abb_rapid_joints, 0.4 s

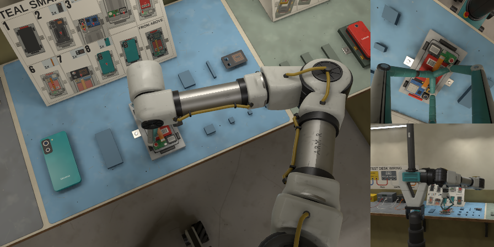R joints 72 48 -88 123 72 -87 -14, 481 -150 1, 0 0 -100, 2 100 0, 0, tips 0 -3 167, 6 4 168, -6 4 167. Torso joints 360. Base. Camera 115 -80 993, 33 -14 -93, -42 -91 -1
MoveAbsJ [71.8,47.7,-87.7,122.9,71.8,-87.0,-13.6], vmax, fine, tool0;
g_MoveTo 0.0;
Set_thumb [0.0,-3.1,167.2];
Set_index [5.6,4.3,167.6];
Set_middle [-5.6,4.1,167.4];
Set_torso [360.4];
Set_base [0.0,0.0,0.0];

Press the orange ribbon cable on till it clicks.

MoveAbsJ [70.4,47.2,-88.5,121.6,70.2,-85.8,-14.1], vmax, fine, tool0;
g_MoveTo 6.7;
Set_thumb [0.0,13.3,154.8];
Set_index [-14.4,-7.4,152.8];
Set_middle [14.4,-7.6,152.7];
Set_base [0.1,0.1,0.0];
